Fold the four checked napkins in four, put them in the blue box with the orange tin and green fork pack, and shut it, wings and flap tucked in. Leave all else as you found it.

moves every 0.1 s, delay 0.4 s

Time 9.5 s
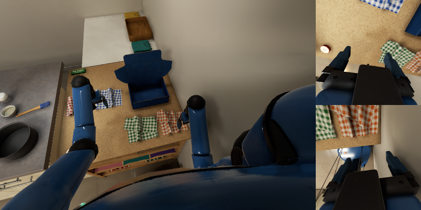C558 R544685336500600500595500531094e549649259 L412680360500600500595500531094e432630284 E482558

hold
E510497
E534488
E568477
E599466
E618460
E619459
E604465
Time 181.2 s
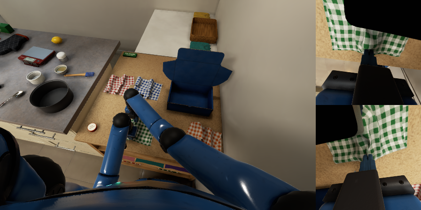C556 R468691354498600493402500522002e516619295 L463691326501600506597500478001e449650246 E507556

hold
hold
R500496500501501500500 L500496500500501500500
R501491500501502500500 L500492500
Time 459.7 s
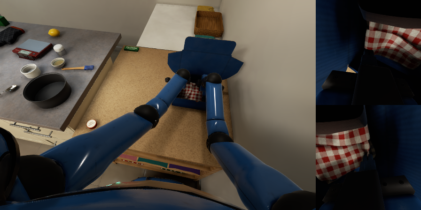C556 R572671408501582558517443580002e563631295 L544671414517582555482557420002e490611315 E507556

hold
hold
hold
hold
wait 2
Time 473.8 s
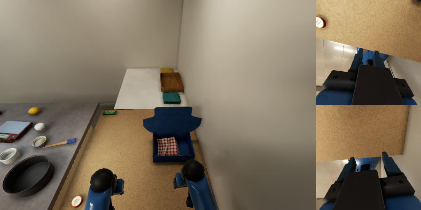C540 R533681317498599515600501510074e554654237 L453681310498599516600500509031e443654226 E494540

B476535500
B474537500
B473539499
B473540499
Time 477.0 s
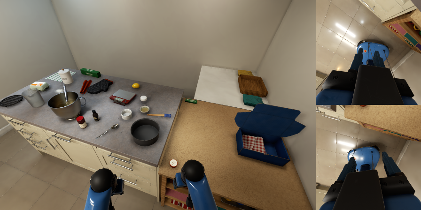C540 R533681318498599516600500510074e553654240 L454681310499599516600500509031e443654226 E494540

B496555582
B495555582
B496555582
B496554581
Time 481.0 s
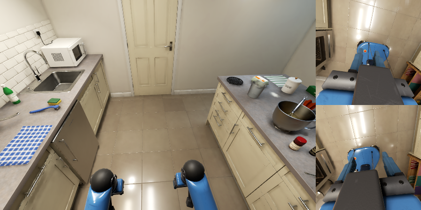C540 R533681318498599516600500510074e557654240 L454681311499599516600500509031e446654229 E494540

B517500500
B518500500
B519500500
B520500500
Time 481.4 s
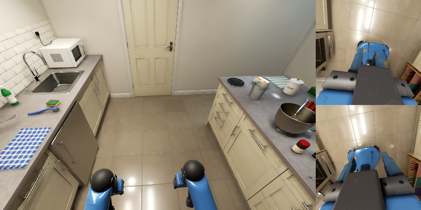C540 R533681318498599516600500510074e557654240 L454681311499599516600500509031e446654229 E494540

B521500500
B522500500
B524500500
B525500500
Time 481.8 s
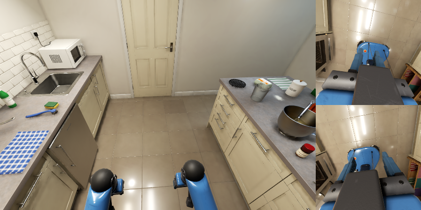C540 R533681318498599516600500510074e557654240 L454681311499599516600500509031e446654230 E494540

B526500501
B527500501
B527500500
B528500500
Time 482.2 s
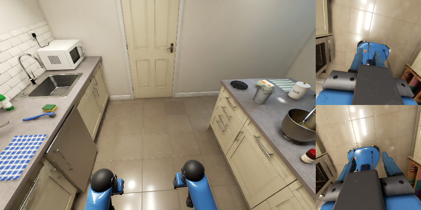C540 R533681318498599516600500510074e557654241 L454681311499599516600500509031e446654230 E494540

B529500500
B531500500
B532500500
B532500500
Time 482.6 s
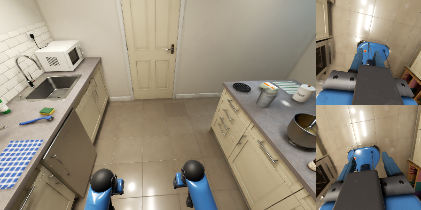C540 R533681318498599516600500510074e557654240 L454681310499599516600500509031e446654230 E494540

B533500500
B534500500
B534500500
B535500500
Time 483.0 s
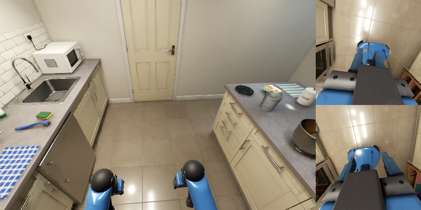C540 R533681318498599516600500510074e557654241 L454681311499599516600500509031e446654230 E494540

B536500500
B537500500
B537500500
B538500500
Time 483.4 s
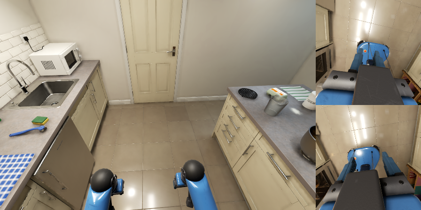C540 R533681318498599516600500510074e557654241 L454681311499599516600500509031e446654230 E494540

B539501501
B540501501
B540500500
B540500500
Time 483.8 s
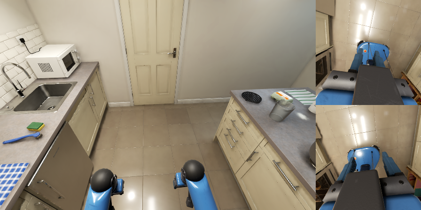C540 R533681318498599516600500510074e557654241 L454681310499599516600500509031e446654230 E494540

B541500500
B541500500
B542500500
B543500500
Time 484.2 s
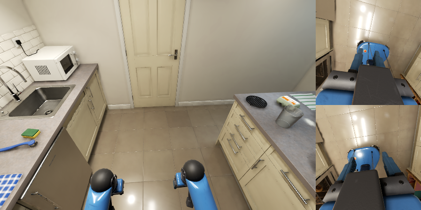C540 R533681318498599516600500510074e557654241 L454681311499599516600500509031e446654230 E494540

B543500500
B543500500
B543500500
B544500500
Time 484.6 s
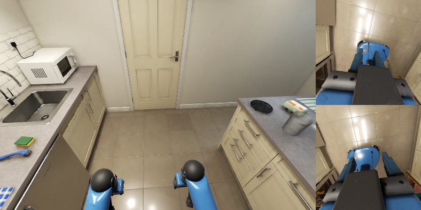C540 R533681318498599516600500510074e556654242 L454681311499599516600500509031e445654231 E494540

B544500500
B544500500
B544500501
B545500501
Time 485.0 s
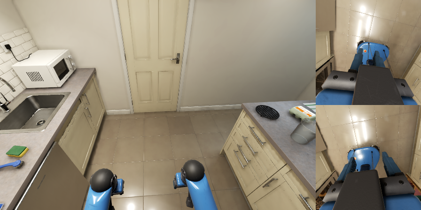C540 R533681318498599516600500510074e557654241 L454681310499599516600500509031e446654231 E494540

B545500500
B545500500
B544500500
B544500500
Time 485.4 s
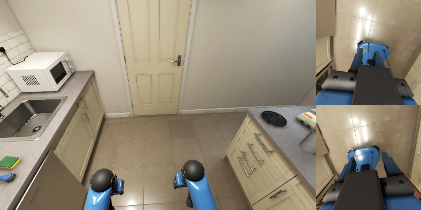C540 R533681318498599516600500510074e557654242 L454681311499599516600500509031e446654231 E494540

B545500500
B546500500
B545501500
B544501500
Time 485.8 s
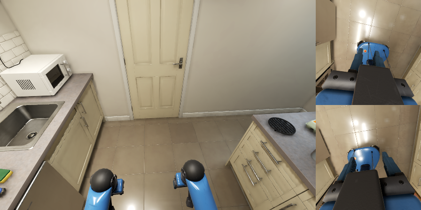C540 R533681318498599516600500510074e557654241 L454681310499599516600500509031e446654230 E494540

B544500500
B545500500
B545500501
B544500501
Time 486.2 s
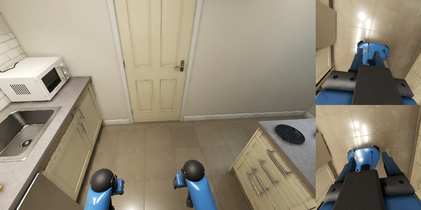C540 R533681318498599516600500510074e556654241 L454681310499599516600500509031e445654230 E494540

B543500500
B544500500
B544500500
B543500500
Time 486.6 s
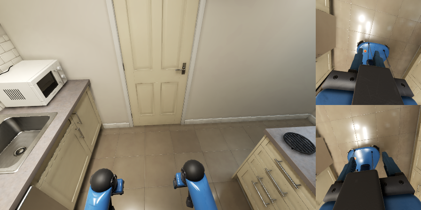C540 R533681318498599516600500510074e557654242 L454681311499599516600500509031e446654231 E494540

B542500500
B542500500
B541500500
B541500500
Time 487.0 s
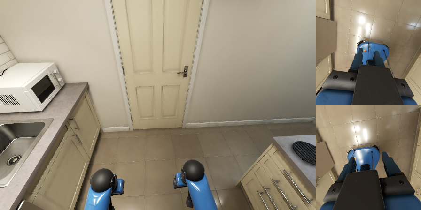C540 R533681318498599516600500510074e557654241 L454681311499599516600500509031e446654231 E494540

B541500500
B540500500
B539500500
B539500501
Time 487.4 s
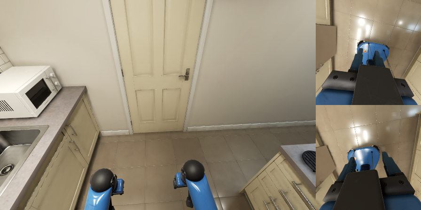C540 R533681318498599516600500510074e557654241 L454681310499599516600500509031e446654230 E494540

B539500501
B538500500
B537500500
B536500500
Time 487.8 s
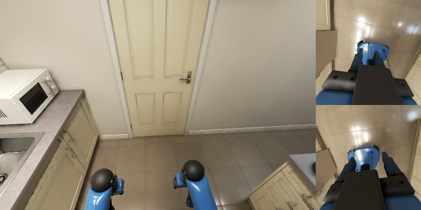C540 R533681318498599516600500510074e557654241 L454681310499599516600500509031e446654230 E494540

B535500500
B534501500
B534501500
B533500500
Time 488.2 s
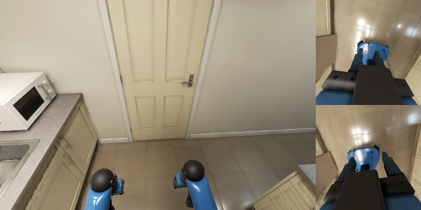C540 R533681318498599516600500510074e557654241 L454681310499599516600500509031e446654230 E494540

B532500500
B532500500
B531500500
B530500500
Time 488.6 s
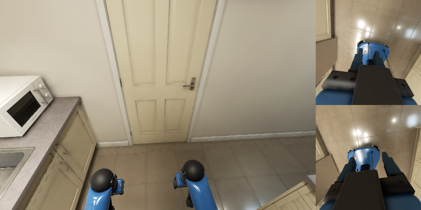C540 R533681318498599516600500510074e557654241 L454681311499599516600500509031e446654230 E494540

B529500500
B528500500
B526500500
B525500500
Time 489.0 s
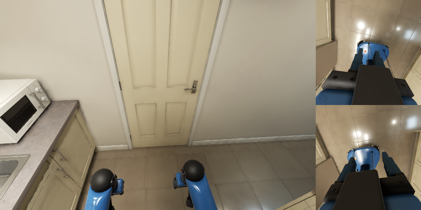C540 R533681318498599516600500510074e557654240 L454681310499599516600500509031e446654230 E494540

B525500500
B524500500
B523500501
B522500501
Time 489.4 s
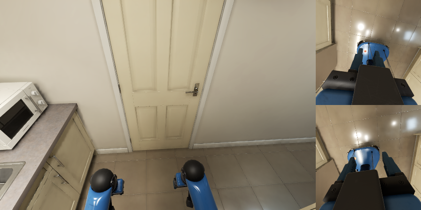C540 R533681318498599516600500510074e557654240 L454681310499599516600500509031e446654229 E494540

B521500500
B519500500
B518500500
B517500500
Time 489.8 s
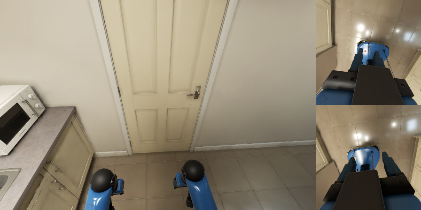C540 R533681318498599516600500510074e557654240 L454681310499599516600500509031e446654229 E494540

B517500500
B515500500
B514500500
B513500500
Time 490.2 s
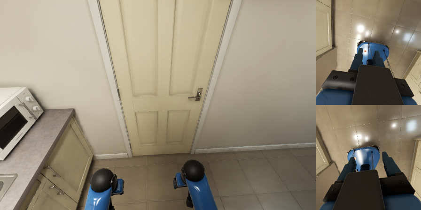C540 R533681318498599516600500510074e557654240 L454681310499599516600500509031e446654229 E494540

B512500500
B510500500
B509500500
B508500500
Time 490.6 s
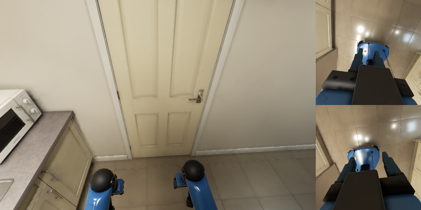C540 R533681318498599516600500510074e557654239 L454681310499599516600500509031e446654229 E494540

B507500500
B506500500
B505500500
B503500500
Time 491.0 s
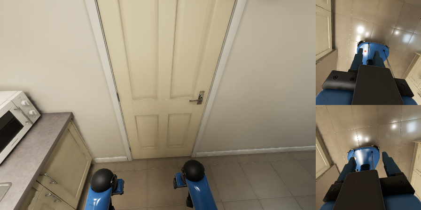C540 R533681318498599516600500510074e557654239 L454681311499599516600500509031e446654229 E494540

B502500500
hold
B501500499
B502500498
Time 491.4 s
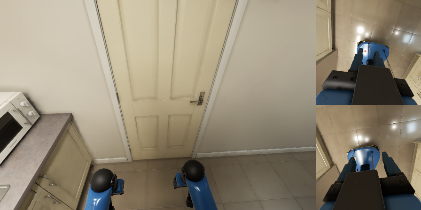C540 R533681318498599516600500510074e557654239 L454681310499599516600500509031e446654228 E494540

B504500496
B506500494
B508500493
B510500491
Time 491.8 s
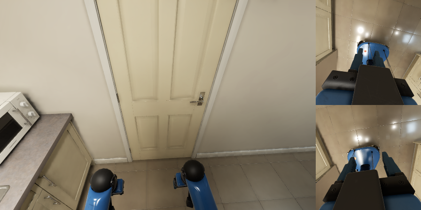C540 R533681318498599516600500510074e557654239 L454681311499599516600500509031e446654229 E494540

B511501489
B513501488
B515500486
B517500484
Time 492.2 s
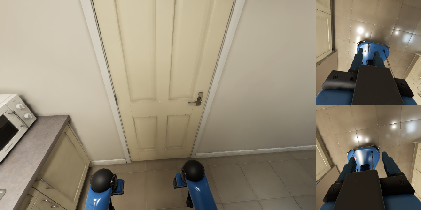C540 R533681318498599516600500510074e557654240 L454681311499599516600500509031e446654229 E494540

B518500483
B519500481
B521500480
B523500478
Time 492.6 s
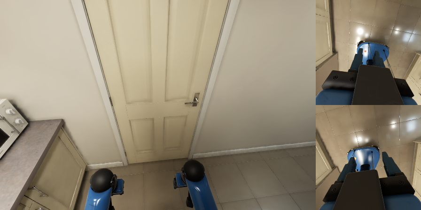C540 R533681318498599516600500510074e557654240 L454681311499599516600500509031e446654230 E494540

B525500477
B526500476
B527500474
B529500472
